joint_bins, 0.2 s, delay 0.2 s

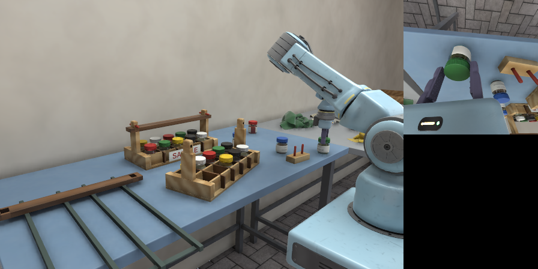R joints 11 61 -64 100 -97 -73 86, 409 -396 60, 1 1 -100, -30 95 0, 50. Torso joints 517. Base. Camera -93 696 383, 72 -64 -26, -67 -75 0

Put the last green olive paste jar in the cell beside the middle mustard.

128 128 128 128 128 128 128 35 128 128 128 128
